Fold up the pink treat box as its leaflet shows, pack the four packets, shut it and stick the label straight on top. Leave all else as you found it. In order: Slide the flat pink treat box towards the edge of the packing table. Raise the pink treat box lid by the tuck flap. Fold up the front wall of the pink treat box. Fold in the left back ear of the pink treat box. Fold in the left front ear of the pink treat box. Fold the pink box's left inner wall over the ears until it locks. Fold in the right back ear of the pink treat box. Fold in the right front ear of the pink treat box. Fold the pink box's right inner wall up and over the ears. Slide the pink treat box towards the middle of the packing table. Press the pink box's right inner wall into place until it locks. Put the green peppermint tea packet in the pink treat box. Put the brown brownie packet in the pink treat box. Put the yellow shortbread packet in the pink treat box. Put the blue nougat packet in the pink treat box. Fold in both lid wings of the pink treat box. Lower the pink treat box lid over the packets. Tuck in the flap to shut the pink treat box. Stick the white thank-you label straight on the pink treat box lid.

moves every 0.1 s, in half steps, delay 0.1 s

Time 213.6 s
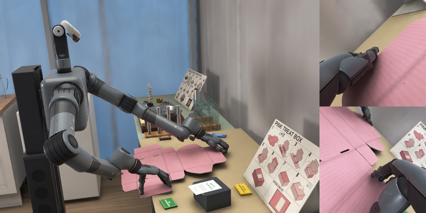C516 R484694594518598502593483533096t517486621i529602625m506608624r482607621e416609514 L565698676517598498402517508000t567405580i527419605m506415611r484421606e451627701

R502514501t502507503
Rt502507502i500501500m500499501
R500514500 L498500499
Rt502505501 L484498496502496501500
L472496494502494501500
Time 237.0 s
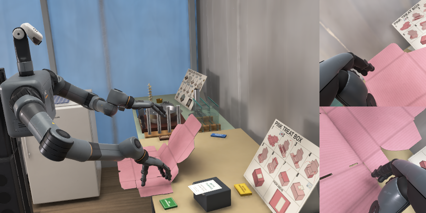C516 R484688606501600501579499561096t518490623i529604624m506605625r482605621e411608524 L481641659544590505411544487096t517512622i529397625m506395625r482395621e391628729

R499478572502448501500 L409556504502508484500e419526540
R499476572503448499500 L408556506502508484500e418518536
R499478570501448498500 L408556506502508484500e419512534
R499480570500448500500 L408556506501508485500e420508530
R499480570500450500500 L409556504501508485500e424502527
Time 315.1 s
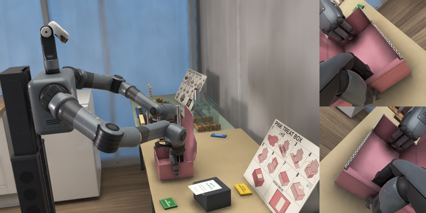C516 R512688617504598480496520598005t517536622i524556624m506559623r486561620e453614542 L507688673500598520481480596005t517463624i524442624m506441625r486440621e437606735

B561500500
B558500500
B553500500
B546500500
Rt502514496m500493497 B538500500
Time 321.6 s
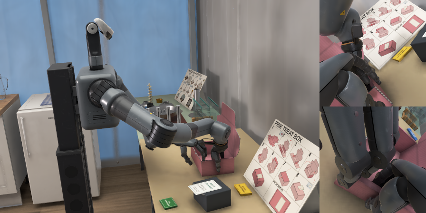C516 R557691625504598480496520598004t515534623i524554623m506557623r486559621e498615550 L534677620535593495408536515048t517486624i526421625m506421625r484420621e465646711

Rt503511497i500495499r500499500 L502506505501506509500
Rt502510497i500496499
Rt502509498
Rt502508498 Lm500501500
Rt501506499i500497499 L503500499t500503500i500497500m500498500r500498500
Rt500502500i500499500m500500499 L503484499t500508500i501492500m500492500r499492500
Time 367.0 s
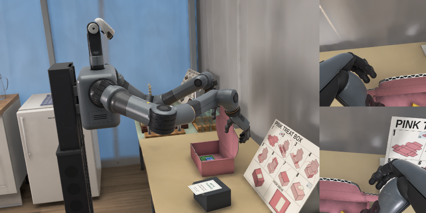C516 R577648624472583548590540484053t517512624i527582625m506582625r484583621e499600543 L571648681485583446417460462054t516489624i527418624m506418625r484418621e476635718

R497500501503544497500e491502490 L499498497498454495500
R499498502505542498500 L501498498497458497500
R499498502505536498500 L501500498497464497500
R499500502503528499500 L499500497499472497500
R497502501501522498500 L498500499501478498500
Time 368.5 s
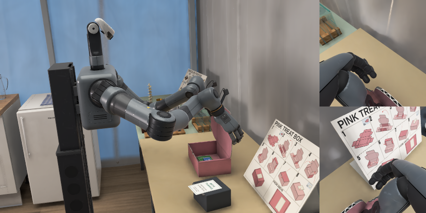C516 R576648624523580556550539423054t516511624i527582625m506582625r484584620e497606544 L570648680536580452472460413054t515489624i527418624m506418625r484417621e471642713

R483500506512546502500r500497500 L484498492488454498500t504498500e502502488
R482500508517544500500r500496500 L485496490485454494500r500503500e501500492
R480500508520544497500t502500500e492542516 L483498487481456493500t505499500e496504494
R479500511522542493500r500496501e473594537 L483498487479458488500e487512482
R480500514523540489500e451638567 L482498485478458485500r500503500e478520473
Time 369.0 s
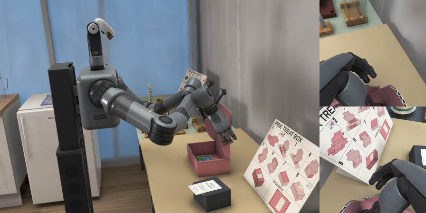C516 R572647624546573550515550414054t517511624i527582625m506582625r484583621e497613548 L566647678557573463507451413053t515487623i527418624m506418625r484417621e471643711

R480502514524538488500t499500500e438640586 L483498483478460483500t504501500
R482504515519532488500t499500500e443608585 L489498479482470485500
R487504519514522490500e458570572 L495498474488480487500t502502500r500503500
R494502515508512495500e478536543 L498500482494488493500r500504500
Lt499502500
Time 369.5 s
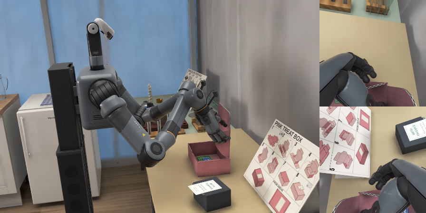C516 R568646628567559546495564424054t517511624i527582625m506582625r484581622e484642566 L563646674577559473524435428053t520487623i527418624m506418625r484417621e466647705

Rr500499499 L501500496
Lt498501500
Lt498500500r500503499
R499500502
R498500499500498500500t500497500i500503500m500502500r500502500 L500498500500502500500t499502500i500497500m500497500r500500499
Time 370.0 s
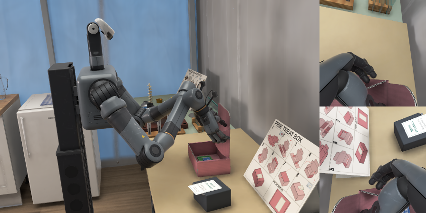C516 R568646628568558545495565424054t517511624i527582625m506582625r484582621e484644568 L563647673577558474525435429054t517489623i527418624m506418625r484418621e466648704

R496496492496488499500m500503500r500503500e487506495 L495494507503512499500r500499500
R494492483493476495500r500503500e474514490 L490492515508526496500r500498500
R488488474489462494500r500502500e460518481 L484488526512538496500t500501500
R487484467486452491500e460506457 L480484531514548497500
R488482463486448491500 L480484531515554495500
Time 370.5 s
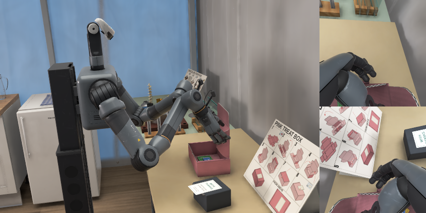C516 R566645624559559556514560422059t517509624i527584625m506585625r484586621e478646566 L560644677571559461507440421059t517491623i527416624m506415624r484415621e463648711

R492484463486446491500 L482484530515554495500
R497486467488446491500r500499500 L489488530513554494500r500499500
R504490472490446492500 L497492531511554493500
R510492474493444491500 L504494529509554493500e480480559
R515496476493444491500 L508496529508556495500
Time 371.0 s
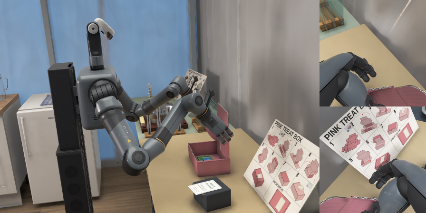C516 R564641616527562574561549438059t517509624i527584625m506585625r484585621e470640547 L556641685545561435457452424059t517491623i527416624m506415624r484415621e453646731

R519496477495446492500 L512498526507556494500
R518498479495446492500 L514500525507554492500
R517500483495446490500 L513502522508554490500
R518502487497448486500 L513502516507552488500
R515506493498450482500 L511506511506550485500
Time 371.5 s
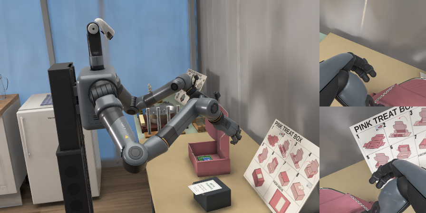C516 R568641611496564577587540471059t517509624i527584625m506585625r484585621e472634541 L559641690516564425424460449059t517491623i527416624m506415624r484415621e452640740

R511510500497452480500 L511512504507550481500
R509514503498452476500 L511514498507550477500
R508516507499452474500 L508516495507548475500
R507516509500450472500 L508516495507548475500
R507516509500450472500 L509516493505550474500
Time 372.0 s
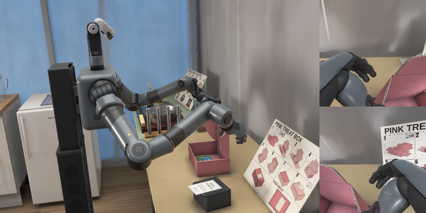C516 R570644612475568569597520515059t517509624i527584625m506585625r484585621e475631541 L561645690494568427403480489059t517491623i527416624m506415624r484415621e454636743

R508516512498452471500 L511516489506548472500
R509516516497454469500 L512516485509546469500
R509514522498456465500 L514512480513544466500
R509510527497460463500 L515510476513542464500
R510508529496462460500 L517510472514540463500
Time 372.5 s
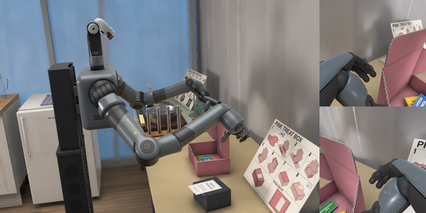C516 R572649616469577556583493556059t517509624i527584625m506585625r484585621e483631547 L564649686485577438406507532059t517491623i527416624m506415624r484415621e461633741

R510510531494464459500 L517508472514536463500
R507508528496470466500 L513506477512530468500
R505506521497478473500 L509506482509522476500
R503502510499488485500 L504504489505512487500
hold
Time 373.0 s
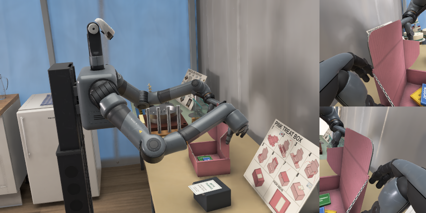C516 R574651623480586546559473576059t517509624i527584625m506585625r484585621e488631553 L568651680492586450423527558059t517491623i527416624m506415624r484415621e468632737

L500498500501500498500
hold
R497500503 L498500499
R487500517 L490498486500502500500
R475500531500502500500 L481494470
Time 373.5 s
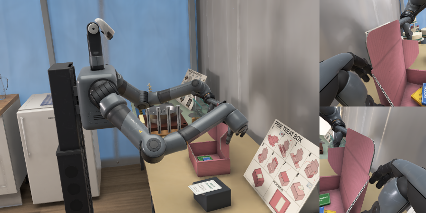C516 R574651623480586547558472576059t517509624i527584625m506585625r484585621e488631553 L568651680493587450424528559059t517491623i527416624m506415624r484415621e468632737

R464500540 L472496462500502500500
R457504541500502500500 L465502461
R453514527500502500500 L459514474497502501500
R451526512t502502500 L454526485
R450536503 L454534491500500500500
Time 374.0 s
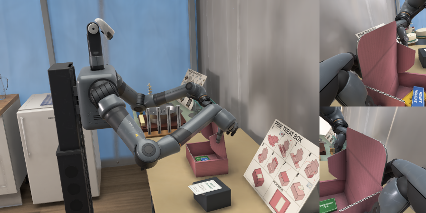C516 R562654632481587546560472575061t515507623i527584625m506585625r484585621e480637551 L557653671492586450425528560061t516493623i527415624m506415624r484415621e461637737

R451538499t502503500 L457536495t502497501
R459544495 L463542497
R467550492 L470548501t501497501i500501501
R478552492t501503501 L479548505t501497500
R486546493 L485542505
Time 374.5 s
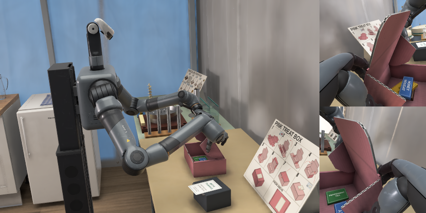C516 R552666630481586547560472575061t517508624i527587625m506585625r484585621e469641548 L548665671492586450425528560061t517492624i527414625m506415624r484415621e451642738

R491528495 L493524502t500498500i500502500m500501500r500505500
R497512497t500501500i500499500r500498500 Lt500495500i500505500m500502500
Rt500505500i500497500m500498500r500496500 Lr500505500
R500504500497500501500t500506499i500495500 Lt500494500m500502500
Li500505500r500502500
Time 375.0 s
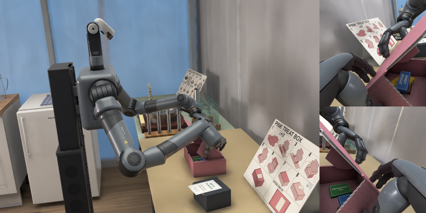C516 R551669630481586547560472575060t517509624i527588625m506584625r484582621e468642548 L547668671492586450425528560058t517491624i527415625m506417625r484420621e450643738

Rr500499500 Lm500502500r500502500
Rt501503500 Lt501497500
R498502499t501502500i500496500 L498500499t501499500i500503500
R489498502499498502500t501500500i500497500 L485496499500498500500t501500500m500499500
R479496505499496502500t501499500i500498500m500500499 L475494497i500502500
R480502501 L475502499500498500500
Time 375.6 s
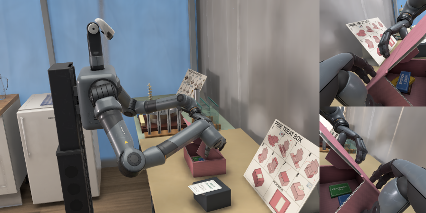C516 R550669630481586547560472575058t516511623i527587624m506584625r484581621e467642547 L546668671492586450425528560057t517491624i527416625m506419625r485422621e448643739

R486512497t501500500m500501500 L482512502500498500500
R494512498t501500500i500499500 L491512501t500499500
Rt501499500 Li500501500
L500502500
hold
